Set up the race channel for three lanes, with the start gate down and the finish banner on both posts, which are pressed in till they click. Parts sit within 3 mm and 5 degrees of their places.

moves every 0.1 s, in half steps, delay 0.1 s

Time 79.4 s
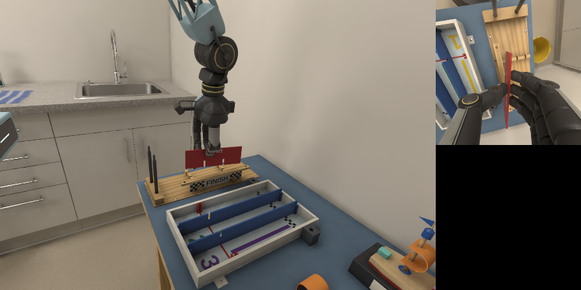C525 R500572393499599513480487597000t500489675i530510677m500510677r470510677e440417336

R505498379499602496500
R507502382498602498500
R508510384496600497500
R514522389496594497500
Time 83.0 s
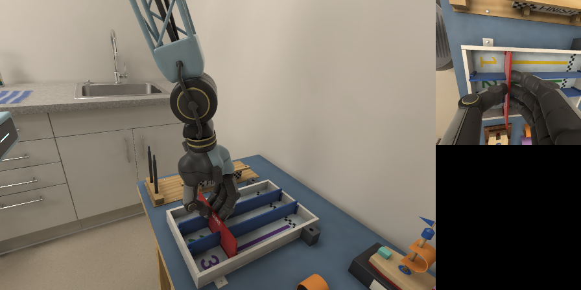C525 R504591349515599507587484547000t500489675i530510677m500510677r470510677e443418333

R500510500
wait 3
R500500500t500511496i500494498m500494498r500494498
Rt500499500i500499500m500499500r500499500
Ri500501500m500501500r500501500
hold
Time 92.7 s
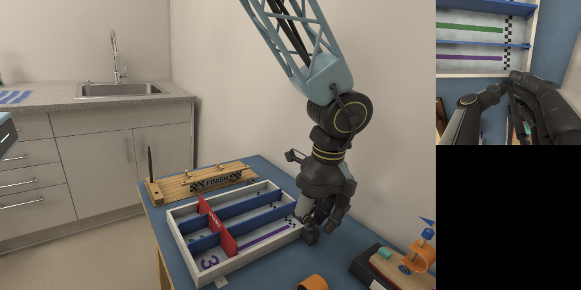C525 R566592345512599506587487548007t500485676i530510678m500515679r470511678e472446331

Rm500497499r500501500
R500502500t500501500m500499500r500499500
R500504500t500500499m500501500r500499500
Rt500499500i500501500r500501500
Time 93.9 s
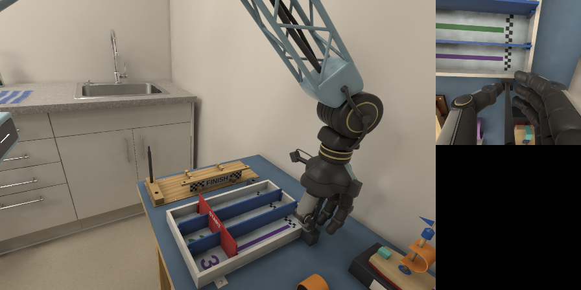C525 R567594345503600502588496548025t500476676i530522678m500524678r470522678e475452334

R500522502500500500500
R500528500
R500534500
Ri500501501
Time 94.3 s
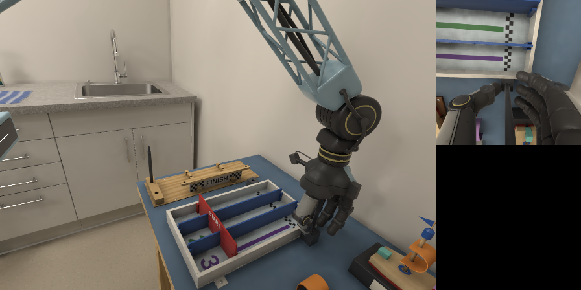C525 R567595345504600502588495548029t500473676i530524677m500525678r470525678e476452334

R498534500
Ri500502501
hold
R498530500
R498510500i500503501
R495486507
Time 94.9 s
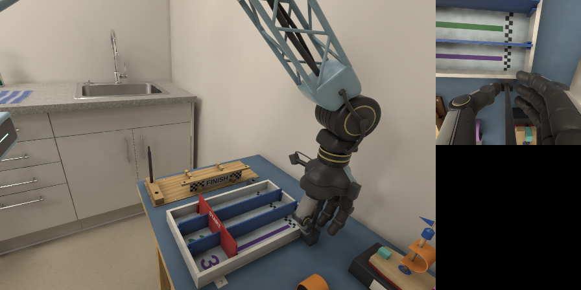C525 R567595345505600502587495548029t500473676i530524678m500525678r470525678e476452334

R486460534
R470436564i500499500e463456541
R444432582
R422440583500500500500
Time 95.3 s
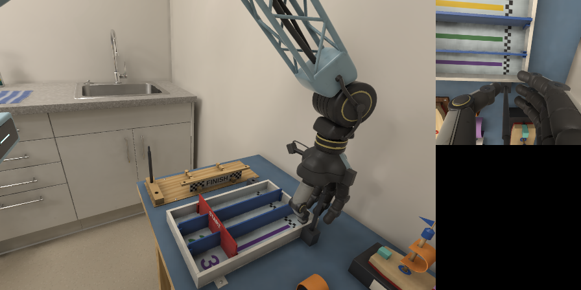C525 R564589351503600502588496548029t500473676i530526678m500525678r470525678e472447338

R397452564
R379462549
R368470540502500500500
R368470538502500498500
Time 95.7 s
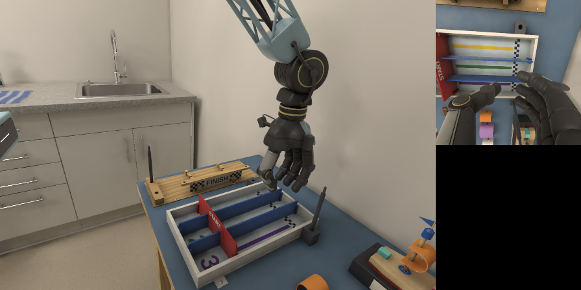C525 R545578365504600502588496548029t500473676i530525678m500525678r470525678e457432345

R369470536
R368470538500500500500
R368472540
R368470540502500500500
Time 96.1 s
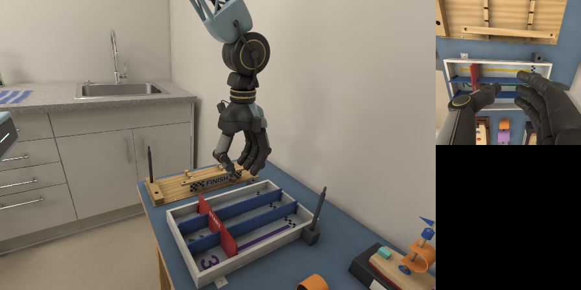C525 R518572372506600503587493548029t500473676i530525678m500525678r470525678e438418346

R368470538
R368470538
R370470538500500500500
R370470540
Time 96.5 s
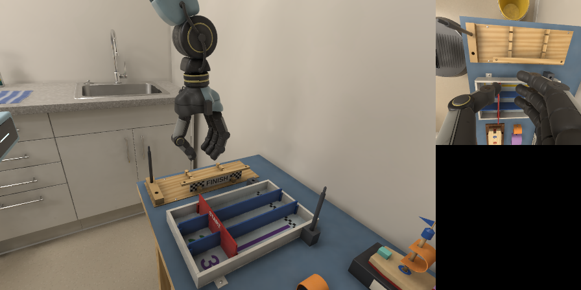C525 R491566380507600503587492548029t500473676i530525678m500525678r470525678e419408346

R370474538502500500500
R375480537502498500500
R400496529
R430512521500500500500
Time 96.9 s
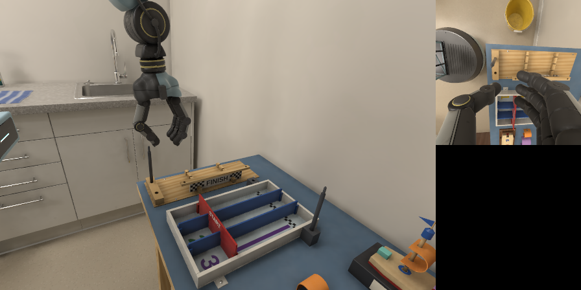C525 R465561388509600504587490548029t500473676i530525678m500525678r470525678e401401342

R466522513
R487518506
R498510500
R500506498
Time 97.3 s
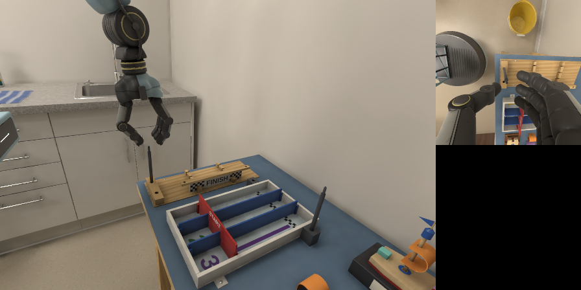C525 R455563391509600504587490548029t500473676i530525678m500525678r470525678e398400343

hold
hold
R500500500
hold
hold
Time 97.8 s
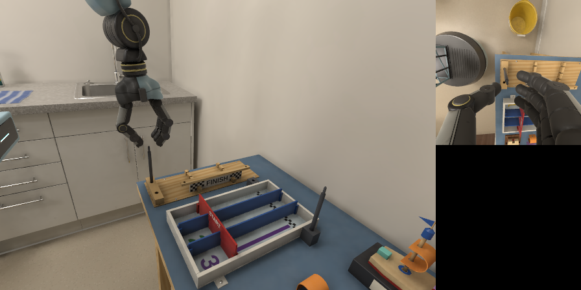C525 R455564391509600504587490548029t500473676i530525678m500525678r470525678e399401344

R498526500
R498554500t500502500i500498500m500498500r500499501
R500582500t500504500i500495500m500495500r500496501
R502594500t500504500r500496500
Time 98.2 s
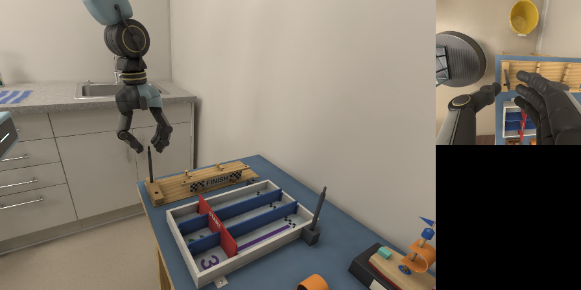C525 R455571391508600504587491548027t500474676i530524678m500524678r470525678e402402347

R500600498t500503499i500498499m500499499r500499499
R500594500t500508498i500496499m500497499r500496499
R500570500t500502500i500497500m500497500r500497500
R500544500t500503501i500496501m500495501r500496501
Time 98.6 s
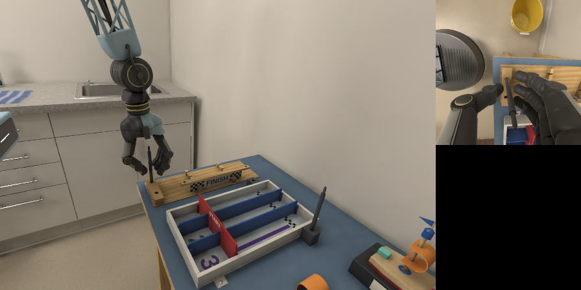C525 R455591391508600504587491548018t500480675i530519677m500520677r470521678e416412361

R500522500t500502501i500496501m500497501r500496501
Rt500504500i500495500m500496500r500495500
R500502500t500502500i500499500m500499500r500498500
Rt500508497i500495498m500495498r500495498
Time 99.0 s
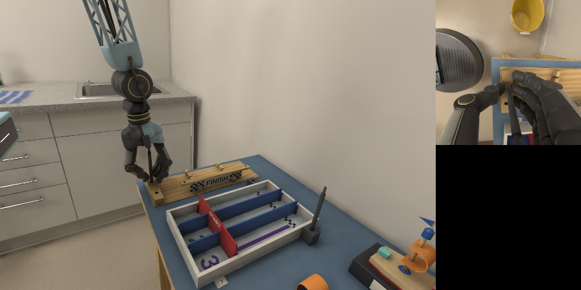C525 R455595391508600504587491548011t500482676i530515678m500516678r470516678e421416366

Rt500501500i500498500m500499500r500498500
Ri500499500r500499500
R500496500t500504498i500498499m500497499r500498499
R500480500499500504500t500510496i500495498m500494498r500495498
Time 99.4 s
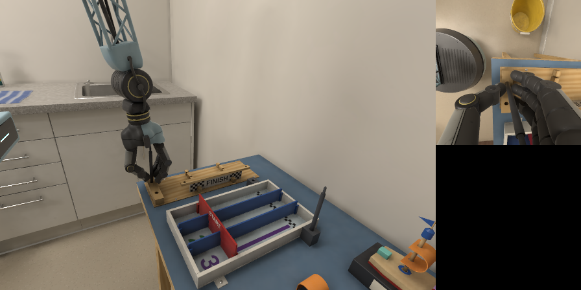C525 R455595391509600504587490548009t500484675i530513678m500516678r470514678e421416366

R502458500497500504500m500494498
R508432499497500504500m500493498
R518416501m500492497
R552414502t500505498m500491497
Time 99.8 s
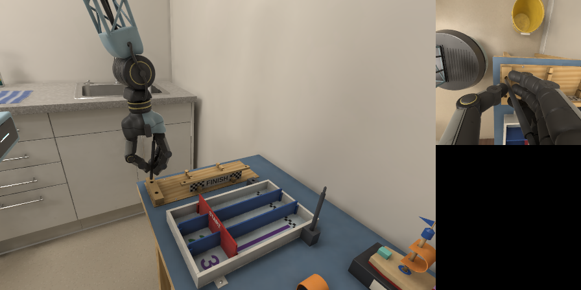C525 R456585391506600503587493548006t500488674i530508676m500516678r470509676e416411360

R588428504t500504499
R618456507t500503499m500492497
R631484507
R635498507t500503499i500501501m500493498r500500501
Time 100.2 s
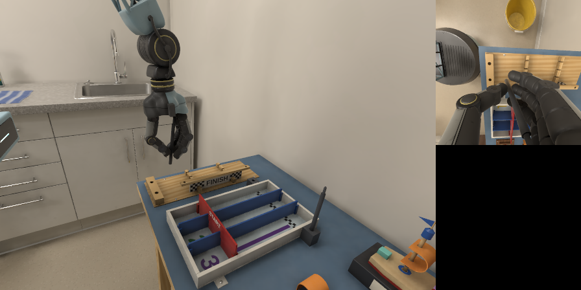C525 R474573392506600503587493548006t500487674i530508676m500516678r470509676e415408351

R635500507r500501501
R635500507
R635500507t500502499m500494498
R635502507t500502500m500495498
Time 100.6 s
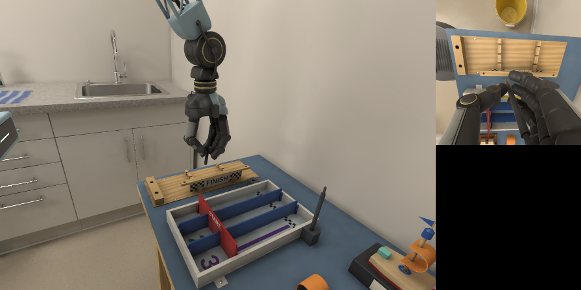C525 R502573393505600503587494548006t500486675i530509677m500516678r470509677e430415353

R633504507t500501500r500501500e568554515
R629516506i500501500
R616530508
R584540505m500496499
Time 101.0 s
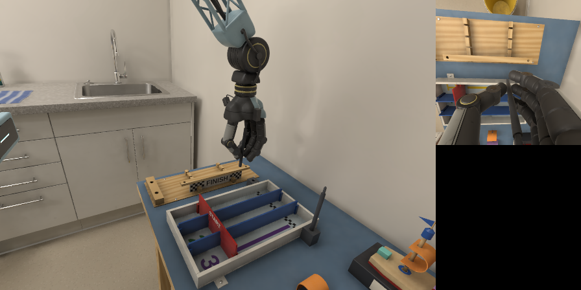C525 R528575395505600503588494548007t500485675i530509677m500515678r470510677e445426356

R548542504t500501500m500495499
R518532503
R506520501
R502510500m500496498
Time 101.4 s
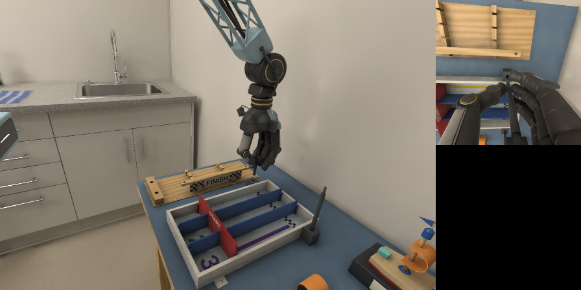C525 R538582396505600503588494548007t500485676i530510677m500515679r470510677e454436358

R498506500m500497499r500501501
R498502500i500501501
Rt500501499
Rm500498499r500501500
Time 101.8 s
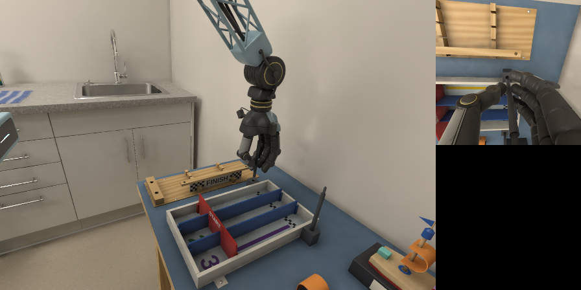C525 R538583396506600503588493548007t500485676i530511678m500515679r470511678e455437358

R500500500
Rt500501500
Rt500502500m500497499
R500502500t500503499i500499499r500499500
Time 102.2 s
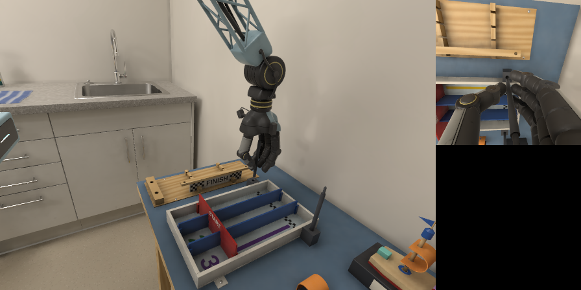C525 R538583396506600503588493548008t500484676i530511678m500515678r470512678e455437358

R500510500
R500520502t500502499
R500526502
R500528502
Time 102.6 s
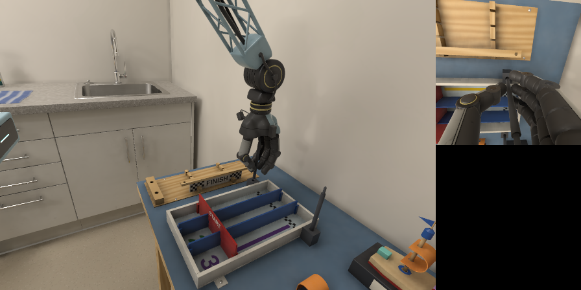C525 R538586396506600503588493548007t500485676i530510677m500515678r470511678e456438359

R500526500
R500522498
R500516498
R500512500
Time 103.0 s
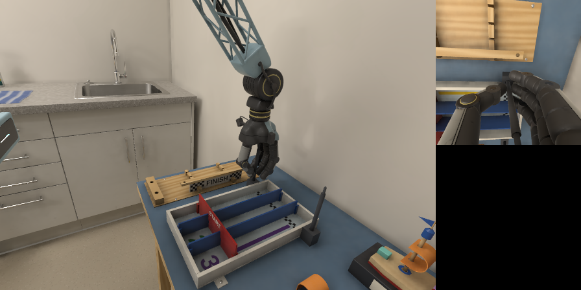C525 R538591396506600503588493548007t500485676i530510677m500515678r470511678e458440360

hold
R500502500
hold
hold
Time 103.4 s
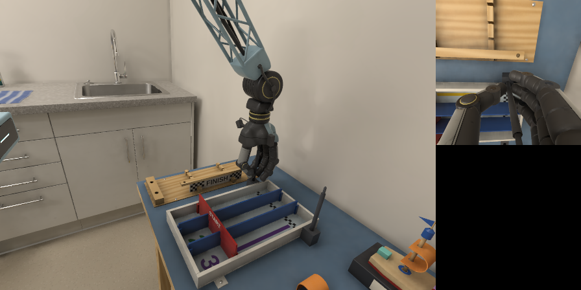C525 R538592396506600503588493548007t500485676i530510677m500515678r470511678e458441360

hold
R498502500t500501500
R500504500m500499500
R500504500t500499500m500501500
R500506500i500501500r500501500
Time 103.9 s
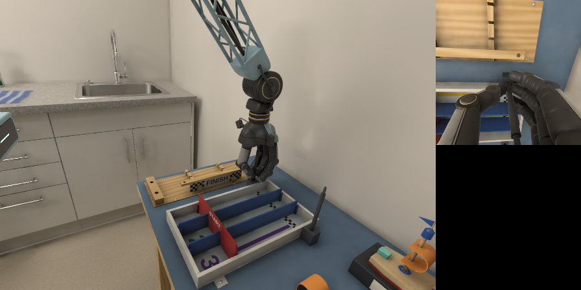C525 R538592396506600503588493548007t500485676i530510677m500515678r470511678e459441360

R500506500500500502500t500499500i500502500m500501500r500502500
R502504500497500504500t500498500i500502500m500501500
R506504501497500504500t500496500i500504500m500503500r500504500
R506504503497500504500t500493500i500508500m500506500r500508500
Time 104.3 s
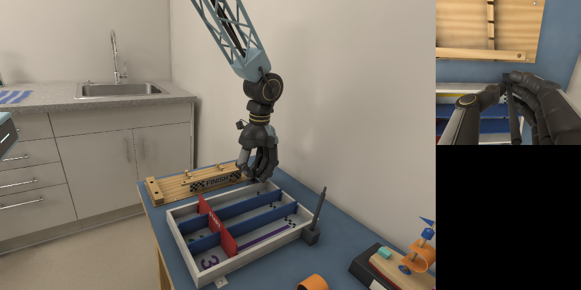C525 R538594396505600502588495548010t500484676i530511677m500517679r470513678e459443361

R502510500t500490500i500512501m500509500r500511500
R500516500i500510501m500506499
R500520500t500495500
R500522500i500503500m500501500
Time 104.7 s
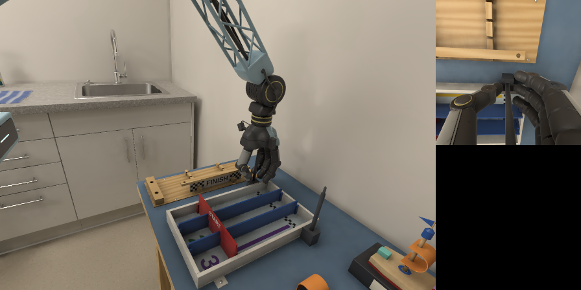C525 R538595396503600501588497548026t500475676i530522678m500524678r470522678e461445361

R500528498r500501500
R500534498
R498536500
hold
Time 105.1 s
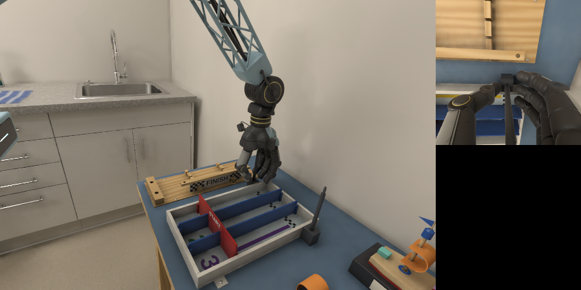C525 R539595396505600502588495548029t500473676i530525678m500525678r470524678e461445362

hold
R498512498
R495486503
R487462532
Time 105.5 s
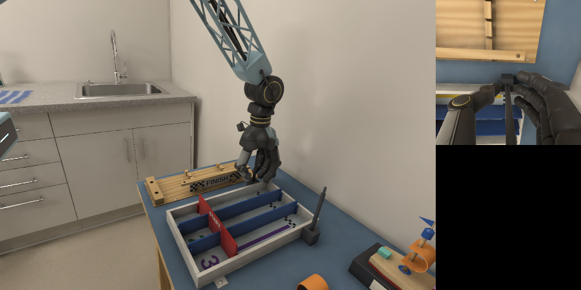C525 R539595396504600501588496548029t500473676i530525678m500525678r470524678e460444362

R468440560500498502500
R441436567500490500500
R417446548500480500500t500502500i500499500m500498500r500499500
R396466506502462498500m500499500r500499500
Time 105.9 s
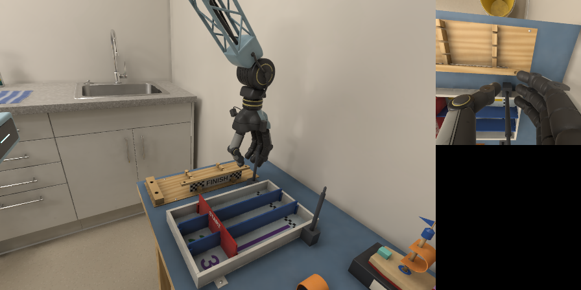C525 R530585407504600501585496552029t500473676i530525678m500525678r470524678e454439364

R387484472504444499500t500506498i500497499m500497499r500498499
R406496457504422499500t500501500i500498500m500498500r500499500
R436498459504408499500t500503499i500499500m500498499r500499500
R457502467504402499500t500499501m500499500
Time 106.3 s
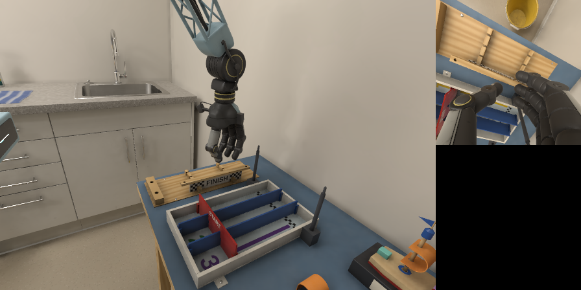C525 R510581402504600506555493583023t500476675i530523678m500523678r470523677e444426356

R461502467504402501500
R461504467506402501500m500501501
R462508470506404503500
R470520473506418503500
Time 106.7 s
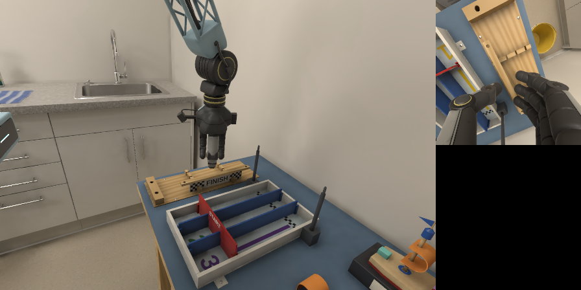C525 R502581396500599511489489599024t500475676i530523678m500523678r470523678e447423340

R477536480504438503500
R485540490502462502500
R493528495
R498516500
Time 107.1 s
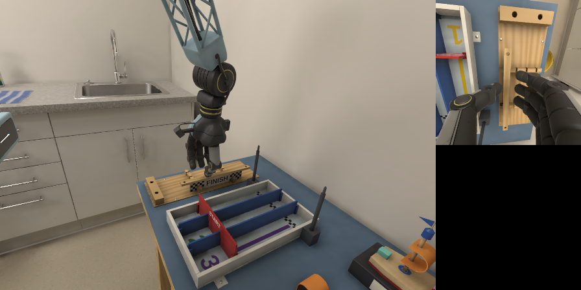C525 R497588393494599512452487587025t500475676i530523678m500523679r470523678e454427330

R500508500500500500500
hold
hold
hold
R500514500
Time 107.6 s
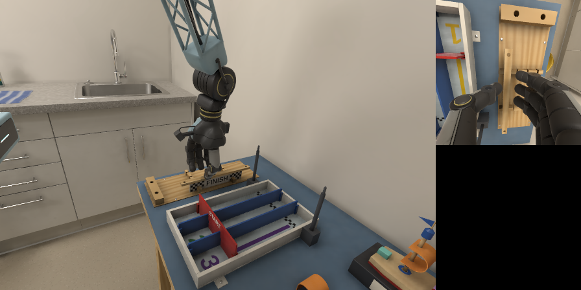C525 R497589393494599512452487587025t500475676i530523678m500523679r470523678e456428331

R500528500
R500536500
R500532500t500502500i500499501m500497500
R500522500t500505500i500496501m500494500r500496501
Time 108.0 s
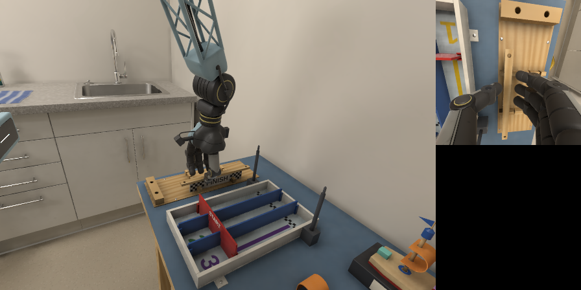C525 R497594393494599512452487587025t500475676i530523678m500523679r470523678e458431332

R500514500t500505500
R500506500t500505500i500494500m500494500r500496501
Rt500505500i500494500m500494500r500494500
Rt500501500i500494500m500498500r500494500
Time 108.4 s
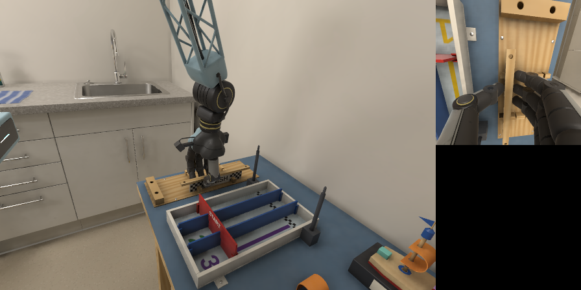C525 R497597393494599512452487587015t500480676i530519679m500518679r470519679e460433333

Ri500499499m500499499r500493499
R500496500t500507497i500496498m500495498r500497498
R500480500t500517493i500492496m500490496r500494496
R500456500500500498500t500525488i500488495m500486495r500489495
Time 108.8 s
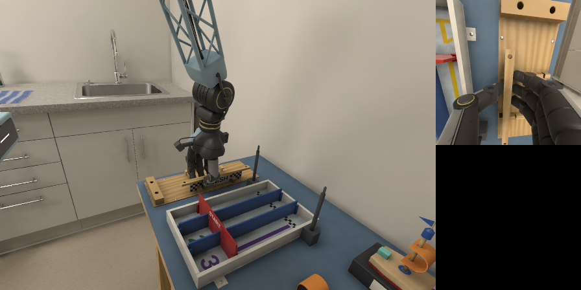C525 R497597393494599512452487587013t500480676i530516678m500516678r470515679e460433333

R500422500t500526488i500487495m500486494r500488495
R500396498r500487495
R500376500t500523489m500485494
R500366500500502500500t500521490i500487495
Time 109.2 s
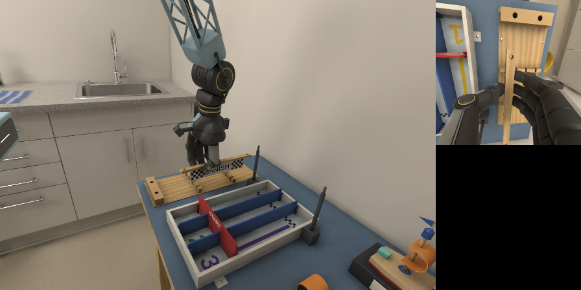C525 R497583393495599512452487587007t500485674i530514678m500514678r470515677e452425329

R506360499500508500500
R517366495500522500500
R546402489500554502500
R574444483500584502500
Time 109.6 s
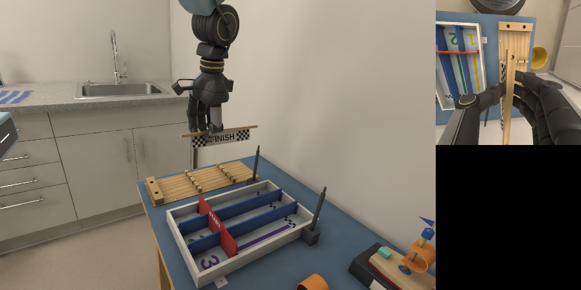C525 R499555392497599512458488590006t500485674i530514677m500514678r470515677e436412323

R594478481500598502500
R600492480500600500500
R605498478500600498500
R613502478500600498500
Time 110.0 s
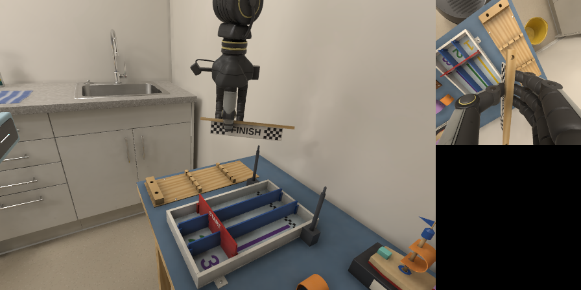C525 R516548389503599512519488597006t500485674i530514677m500514678r470515677e435412328

R620510475500598498500
R624522469500598498500
R599542475498576498500
R553560486498540498500
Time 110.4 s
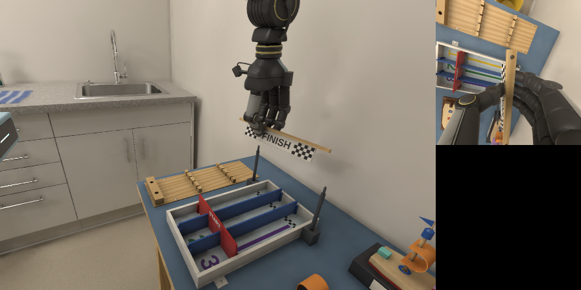C525 R539550383509599507577488563006t500485674i530514677m500514678r470515677e444420336

R515556496498512498500
R502538498
R500518498500500498500
R500510500
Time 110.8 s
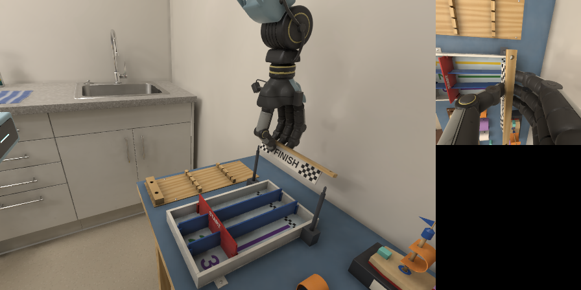C525 R546560382511599505587488548006t500485674i530514677m500514678r470515677e451426341

hold
R498502500
hold
hold
